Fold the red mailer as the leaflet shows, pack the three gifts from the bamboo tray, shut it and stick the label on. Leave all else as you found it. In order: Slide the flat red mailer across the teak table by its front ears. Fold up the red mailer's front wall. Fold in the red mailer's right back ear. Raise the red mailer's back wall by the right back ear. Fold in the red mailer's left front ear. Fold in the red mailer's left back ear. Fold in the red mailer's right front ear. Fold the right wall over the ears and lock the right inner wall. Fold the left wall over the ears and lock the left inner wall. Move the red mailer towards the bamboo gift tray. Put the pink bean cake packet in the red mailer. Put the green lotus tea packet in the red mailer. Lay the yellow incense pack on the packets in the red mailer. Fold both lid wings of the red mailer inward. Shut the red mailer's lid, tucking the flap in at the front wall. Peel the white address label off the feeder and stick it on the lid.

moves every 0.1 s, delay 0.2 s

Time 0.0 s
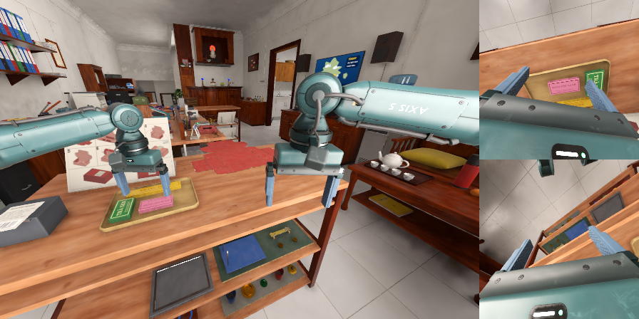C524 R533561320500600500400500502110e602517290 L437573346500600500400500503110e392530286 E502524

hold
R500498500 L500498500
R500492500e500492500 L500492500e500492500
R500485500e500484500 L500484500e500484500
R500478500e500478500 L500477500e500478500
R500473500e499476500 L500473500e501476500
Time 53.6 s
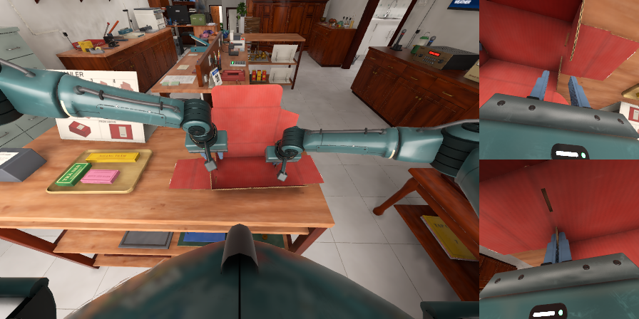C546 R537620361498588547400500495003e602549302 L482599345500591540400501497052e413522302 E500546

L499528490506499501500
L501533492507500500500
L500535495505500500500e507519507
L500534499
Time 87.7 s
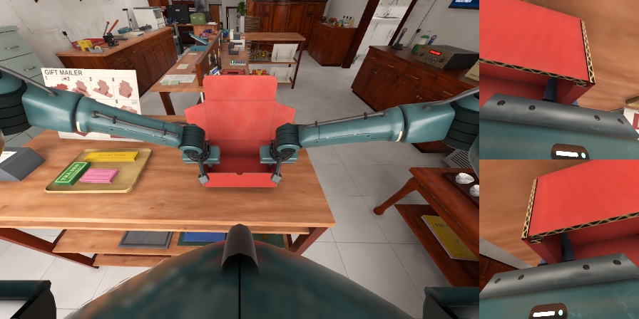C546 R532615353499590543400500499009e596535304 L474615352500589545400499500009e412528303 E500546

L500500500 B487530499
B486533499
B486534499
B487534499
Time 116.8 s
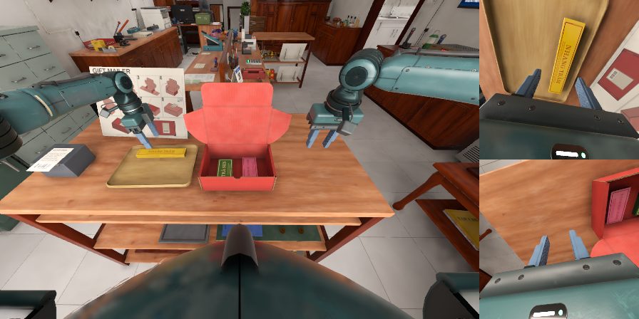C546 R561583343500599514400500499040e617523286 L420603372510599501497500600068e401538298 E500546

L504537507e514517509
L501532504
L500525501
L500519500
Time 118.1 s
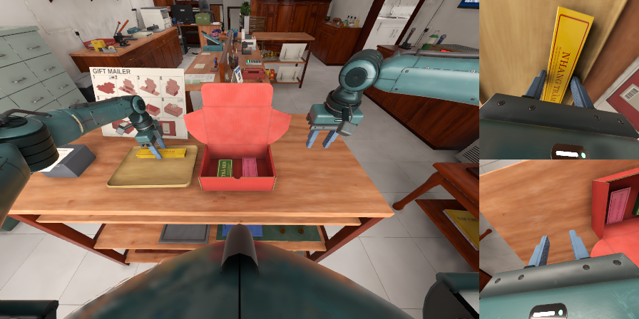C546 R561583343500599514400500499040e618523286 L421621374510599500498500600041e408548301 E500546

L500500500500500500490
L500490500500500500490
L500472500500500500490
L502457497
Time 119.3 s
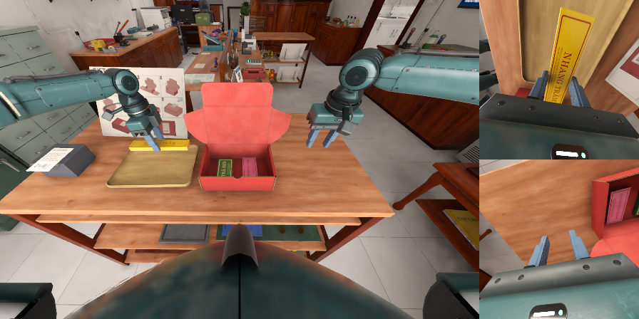C546 R561583343500599514400500499040e618523286 L437596354510599501498499600040e393532289 E500546

L548496471500501500500
L552498481
L555500490
L556502497e534496526
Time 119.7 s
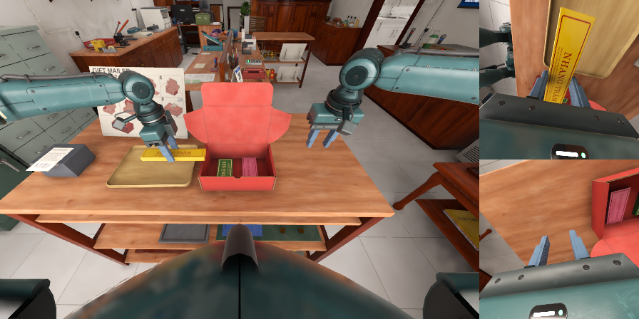C546 R561582343500599514400500499040e617523286 L456594342510599501499499600040e395528291 E500546

L556501502e538497526
L555501505e542498525
L556502506e545500523
L556502506e547501520
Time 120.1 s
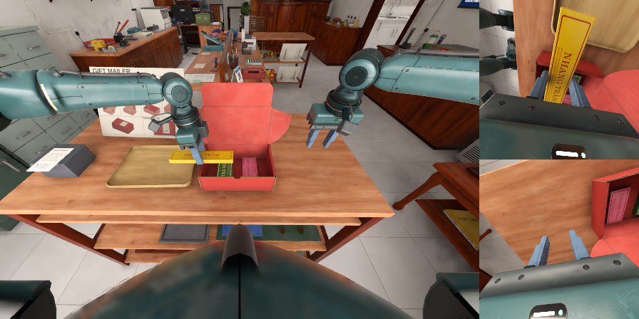C546 R561583343500599514400500499040e617523286 L482595343510599500499500600040e410528302 E500546

L556502506e548503517
L543501504e539503512
L522500502
hold
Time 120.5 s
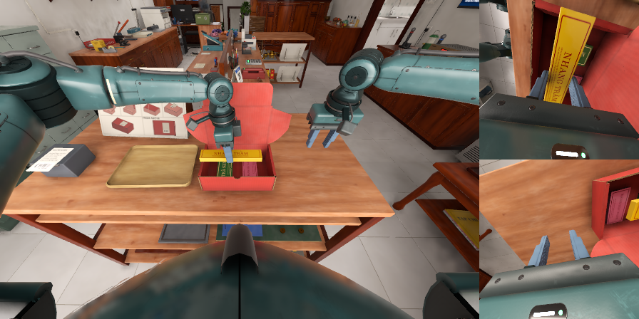C546 R561583343500599514400500499040e617523286 L502596344510600500499500600040e429528309 E500546

hold
hold
hold
hold
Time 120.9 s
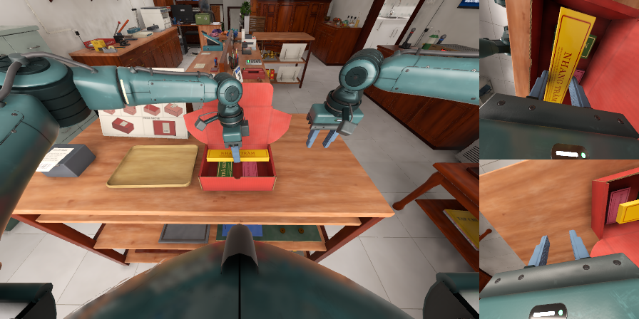C546 R561583343500599514400500499040e617523286 L502596345510599500499500600040e430529309 E500546

L499518504
L500536507
L500545506
L500540503e506520503
L500530500e505514502
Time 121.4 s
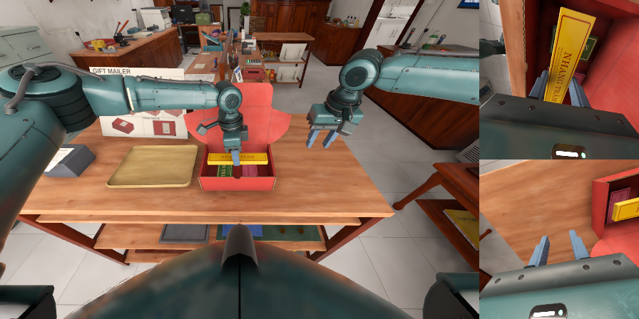C546 R561583343500599514400500499040e618523286 L502605346510599500499500600040e432536310 E500546

L500519500e503508501
L500509500
hold
hold
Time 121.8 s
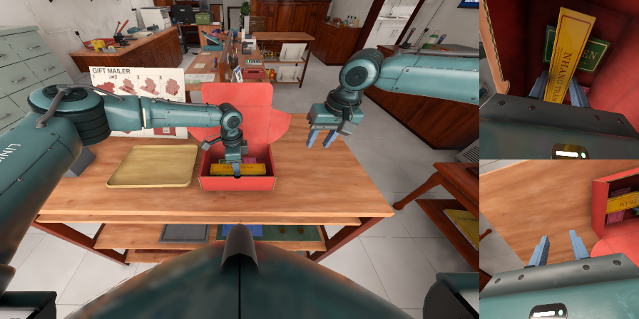C546 R561583343500599514400500499040e617523286 L502617347510599500499500600040e433540311 E500546

R500500500500500500518 L500501500500500500518
hold
hold
hold
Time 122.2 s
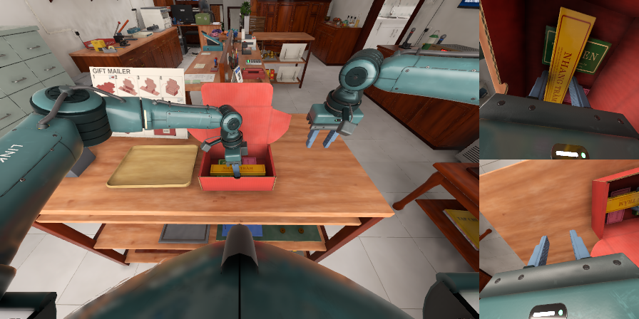C546 R561583343500599514400500499055e618523286 L502617347510599500499500600051e433540311 E500546

hold
hold
R498498503500496500500 L500491499
R495495507500488500500 L500475498
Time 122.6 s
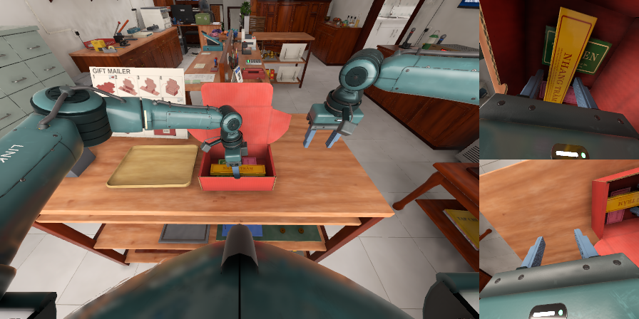C546 R561583343500599514400500498058e618523286 L502617347510599500499500600058e433540311 E500546

R492493510501482500500 L499463497
R492493511501480500500 L498460497
R492493512501480501500 L494461498e490478495
R491492511500480501500 L488463499499500499500e487479494
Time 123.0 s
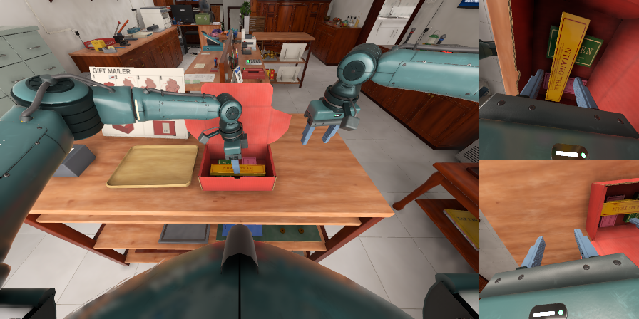C546 R558580348496599514404500473058e616523288 L502602345510599501499500600058e431534310 E500546

R491492511500480500500 L480467501e481483492
R491492511501480500500 L474472504500500499500e477488491
R492493511501481500500 L469476506500501499500e475491490
R492492511501481500500 L467479506e474494489
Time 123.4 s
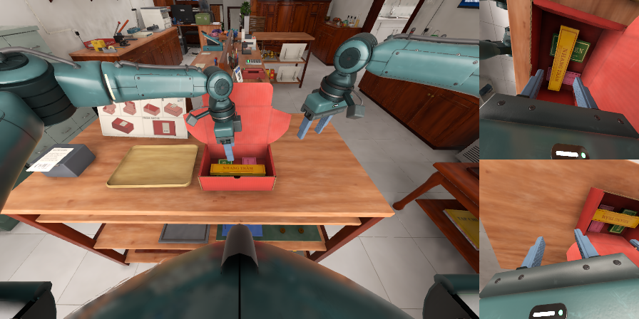C546 R554577351492599512413499450058e612523291 L494590346512599500499500600058e423526307 E500546

R491492511500480500500 L466480506500500498500e474494488
R491492511500480501500 L465481506
R492493511501480501500 L465481506499500498500
R492493511501480500500 L466481506
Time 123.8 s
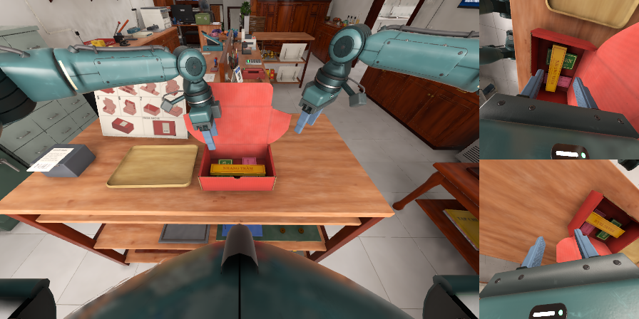C546 R551574356488599510431499428058e608523295 L480582349514599501499499600058e412524302 E500546

R492493511501481500500 L466481507500500499500
R491492511501481500500e486497509 L466481508500500499500
R492492511501480500500e486496508 L470481513500500499500
R492491511501480500500 L478481521500500499500
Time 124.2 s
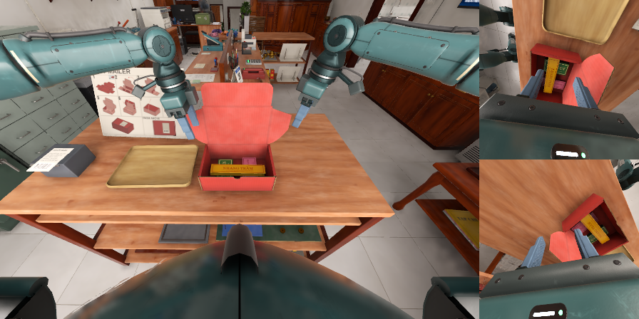C546 R547570361485599506457499410058e603523299 L464572352516599500500500600058e404523297 E500546

R492493510500480500500 L488485529e514494507
R492494510500481500500 L499491533e526496514
R491498511501481500500 L506500530500500500500e527501515
R490505510501481501500 L509514519e519507512
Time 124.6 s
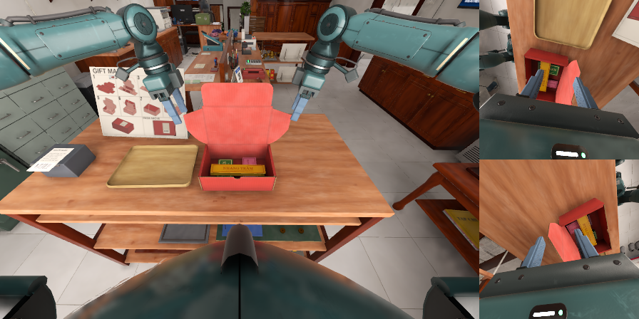C546 R544568365484599502481499402058e596522302 L460567362517598500500500600058e409521299 E500546

R489516508501485500500 L508524510
R489528504 L507528503
R492528501500498500500 L505522501
R497516500 L503511500
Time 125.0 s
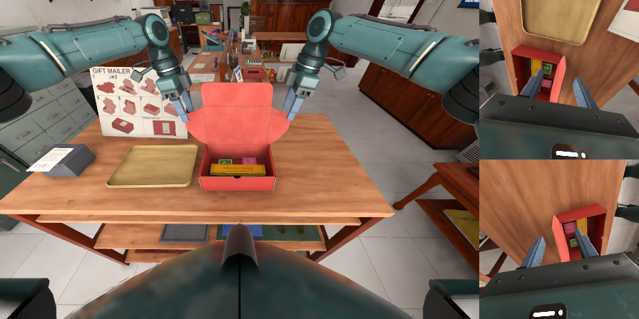C546 R539574368483599500502500400058e591526306 L463575368517598500500500600058e414525303 E500546

L501502500
hold
hold
hold
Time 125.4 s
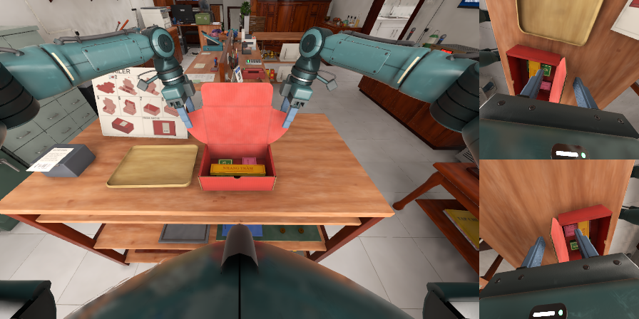C546 R539578368483598499502500400058e591528306 L464578368517598500500500600058e414526303 E500546

R500500500500500500495 L500500500500500500495
hold
R500500500500500500495 L500500500500500500495
hold
R500500500500500500495 L500500500500500500495
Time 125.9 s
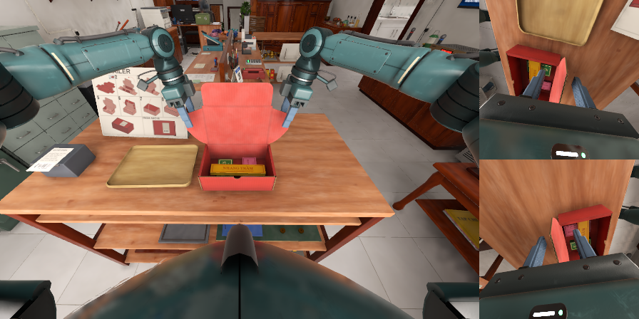C546 R539578368483598499502500400049e591528306 L464578368517598500500500600049e414526303 E500546

hold
R500500500500500500495 L500500500500500500495
hold
R500500500500500500495 L500500500500500500495
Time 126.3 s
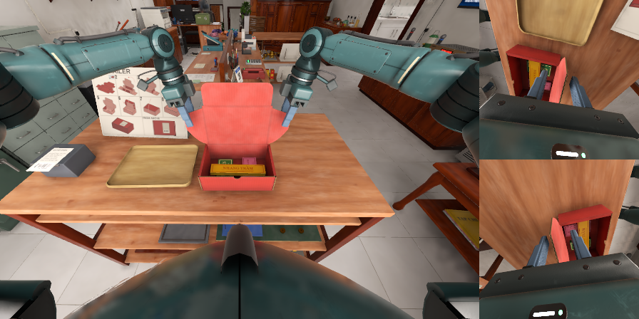C546 R539578368483598499502500400039e591528306 L464578368517598500500500600040e414526303 E500546

hold
R500500500500500500495 L500500500500500500495
hold
R500500500500500500495 L500500500500500500495
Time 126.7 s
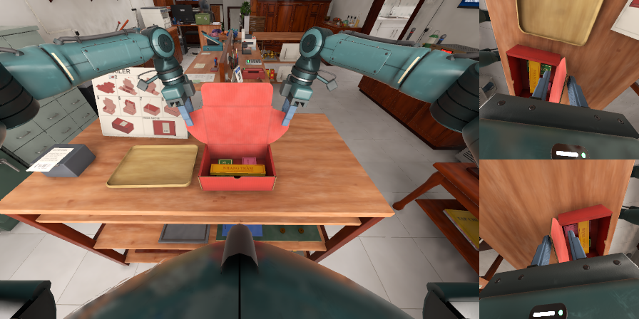C546 R539578368483598499502500400029e591528306 L464578368517598500500500600029e414526303 E500546

hold
R500500500500500500495 L500500500500500500495
hold
R500500500500500500495 L500500500500500500495
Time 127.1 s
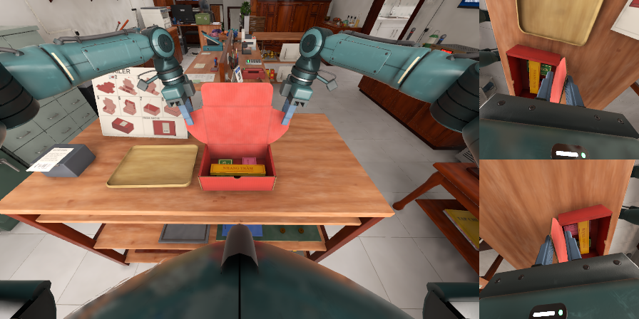C546 R539578368483598499502500400020e591528306 L464578368517598500500500600020e414526303 E500546

hold
R500500500500500500496 L500500500500500500496
hold
R500500500500500500497 L500500500500500500497
